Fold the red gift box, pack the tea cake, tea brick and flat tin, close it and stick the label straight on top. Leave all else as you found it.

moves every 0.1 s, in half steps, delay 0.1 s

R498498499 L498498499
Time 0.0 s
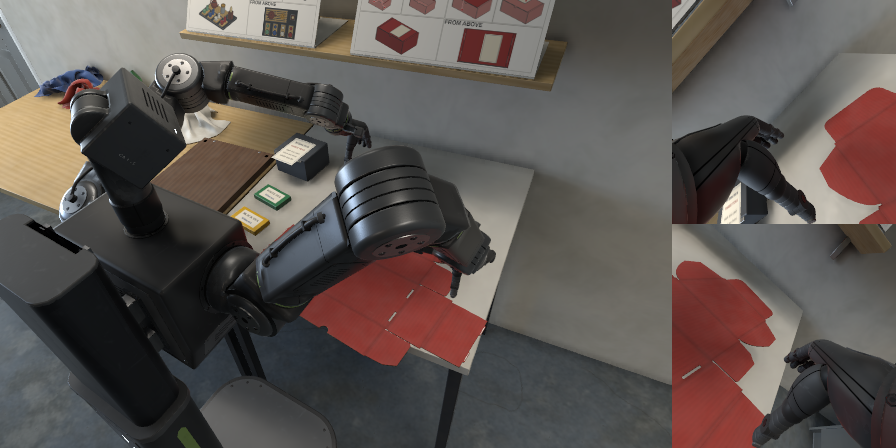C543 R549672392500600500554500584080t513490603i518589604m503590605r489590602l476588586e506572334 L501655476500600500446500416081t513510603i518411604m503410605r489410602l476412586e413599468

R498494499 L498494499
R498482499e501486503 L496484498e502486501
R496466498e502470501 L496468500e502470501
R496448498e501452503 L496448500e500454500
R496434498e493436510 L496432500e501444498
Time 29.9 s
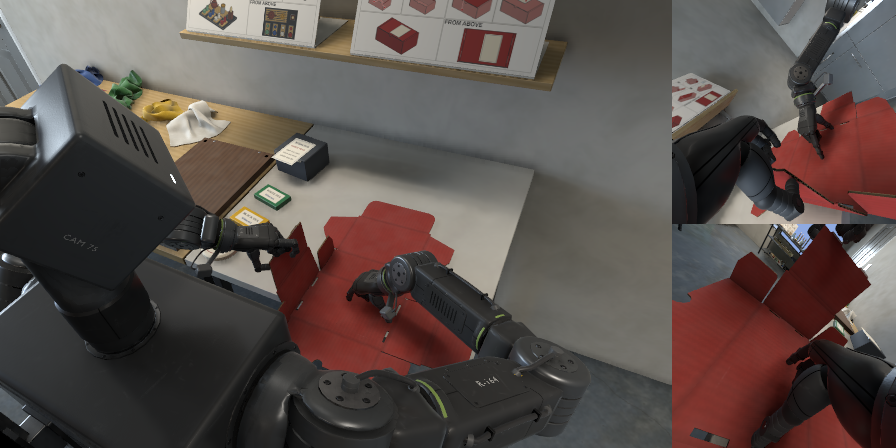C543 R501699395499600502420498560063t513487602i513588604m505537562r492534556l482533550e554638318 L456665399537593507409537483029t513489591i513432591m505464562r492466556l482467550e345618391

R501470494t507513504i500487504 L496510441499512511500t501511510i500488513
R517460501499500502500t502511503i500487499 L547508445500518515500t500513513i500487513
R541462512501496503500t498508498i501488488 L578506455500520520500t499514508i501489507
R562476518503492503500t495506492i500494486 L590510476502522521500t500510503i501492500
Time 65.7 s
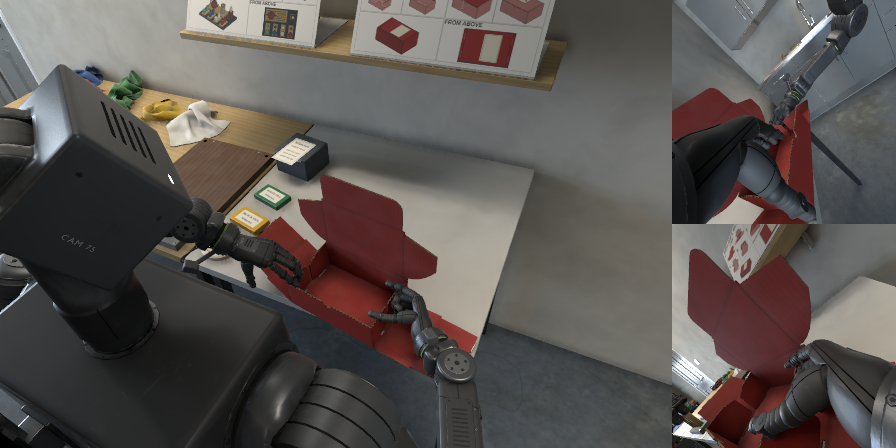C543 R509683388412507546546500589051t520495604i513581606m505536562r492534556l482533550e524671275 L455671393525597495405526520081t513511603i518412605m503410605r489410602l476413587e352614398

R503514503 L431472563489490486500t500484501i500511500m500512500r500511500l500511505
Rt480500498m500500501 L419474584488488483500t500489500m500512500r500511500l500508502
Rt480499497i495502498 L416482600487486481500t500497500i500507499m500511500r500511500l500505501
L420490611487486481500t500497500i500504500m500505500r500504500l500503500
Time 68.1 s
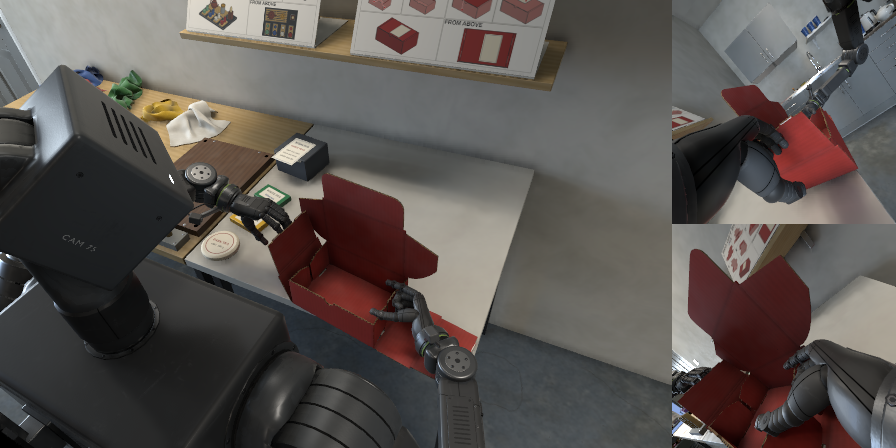C543 R509682389412507546546501589045t515500604i513579606m506536563r492534556l482533550e524671276 L454670424542587475420549535047t513490604i517431605m503432605r490430602l477429592e364631401

Ri496504498 L552492473515534505500
L554500470511522505500m500499500
Rt478497495 L554508463508510506500e539502516
Ri496503499 L555518462507504508500e533502511
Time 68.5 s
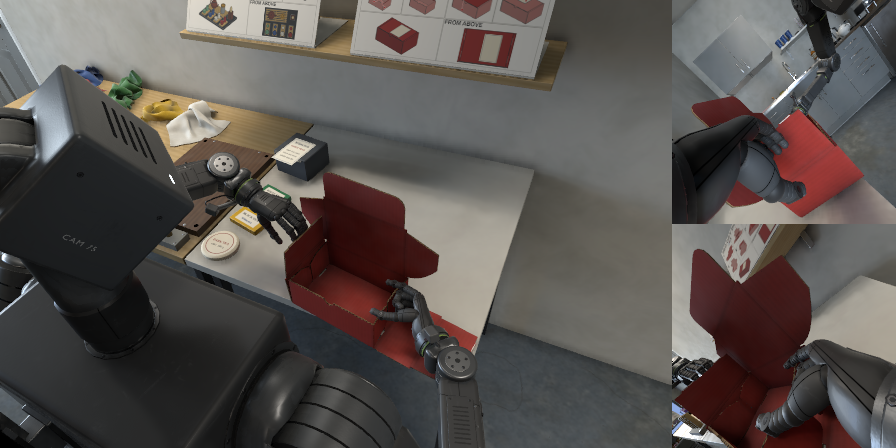C543 R509682389412507546546501589045t514501604i513580606m505537562r492534556l482533550e524671276 L462669420535590474426544551047t513490604i517431605m503431606r490430602l477429592e372631405

Rt479496496 L550530463508502510500
L543540469509500513500
Ri496501499m500499501 L536548475510500516500
L525550483514500517500
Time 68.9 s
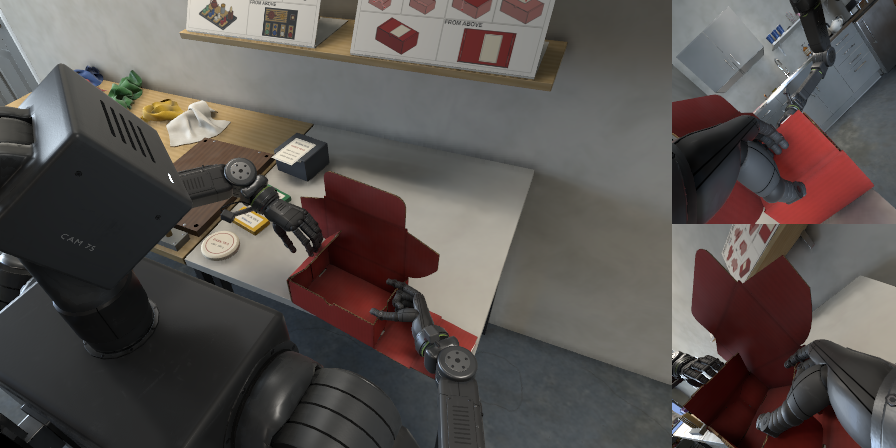C543 R509682389412507546546501589046t514500604i513582606m505537562r492534556l482533550e524671276 L469673415530593478424537554047t513490604i517431605m503430605r490430602l477429592e376632406

L516550490515500520500
Rt479497496 L507546494515500520500m500501500
L500542500517500521500t500495500i500505500m500505500r500505500l500504500
Ri496501499 L494538504517500521500
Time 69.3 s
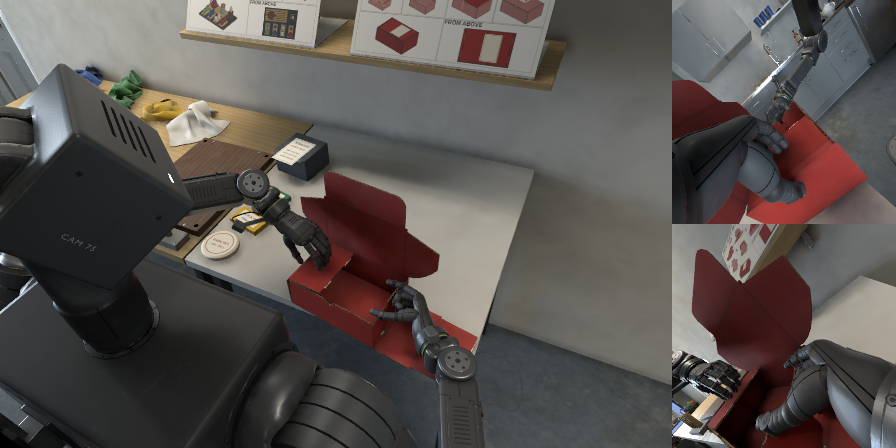C543 R509682389412507546546501589046t515500604i513581606m505536563r492534556l482533550e524671276 L472681413521597484421526556047t513490604i518431605m503430605r490431602l477429592e380632407

Rt479497495m500500499 L493534506517500521500t500495500i500505500m500505500r500505500l500504500
L496528505515500520500t500496500i500499500m500499500r500505500l500504500
Rt480497496 L499524502513500519500t500496500m500498500l500504500
Ri496501499 L503524499513500519500t500496500i500503500m500502500r500501500l500504500e519486511
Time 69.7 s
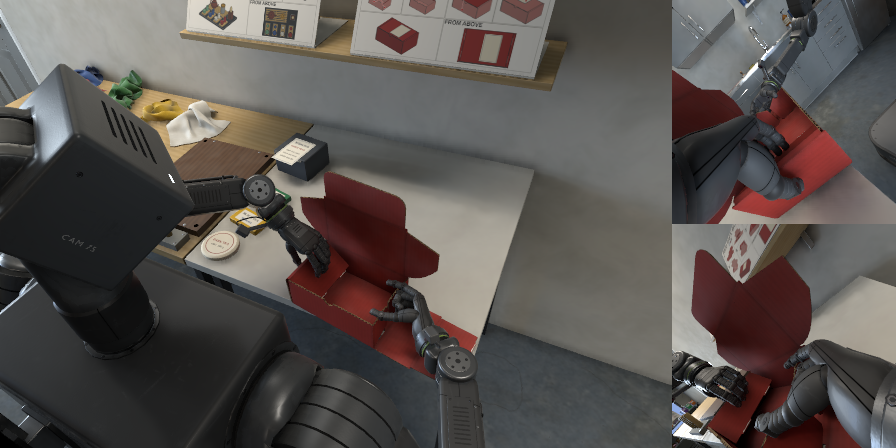C543 R509682389412507546546501589046t515500604i513580606m505536562r492534556l482533550e524671276 L470685414511599492419514557039t513485604i517434605m503433605r490436603l477434592e381631407

L503526497513500519500t500495499i500506499r500502500l500502500
L503524499513500519500t500495499i500507499m500505499
Ri496501499 L503526499512500517500t500495499i500506499m500504499l500503500
Rm500501500 L505530498509500513500i500504500r500502500
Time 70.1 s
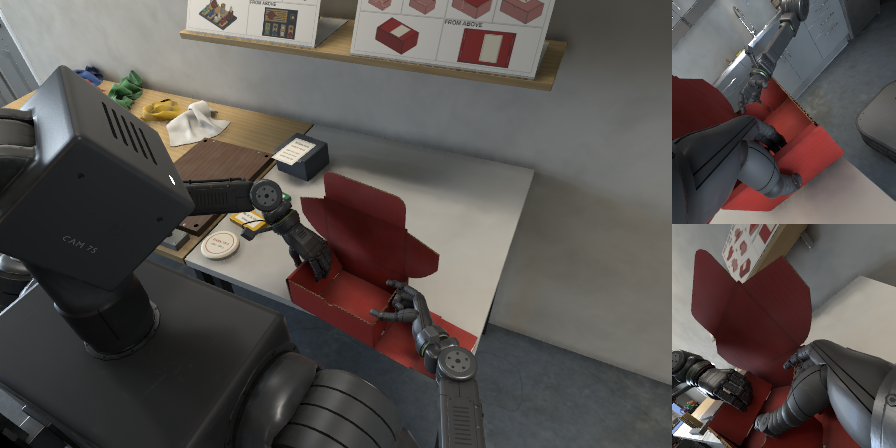C543 R509682389412507546546501589046t515499604i513579606m505536562r492534556l482533550e524671276 L470689414500600499418501558030t513479604i518438605m503436605r490438602l477437592e385629409

Ri496501500 L505528498t500497500m500502500l500503500
Ri496501500 L503520497t500495499i500504500m500502500l500502500
Ri496500500 Lt500493499i500505500m500503500r500502499l500502500
Rt481497496 Lt501491498m500503500l500502500
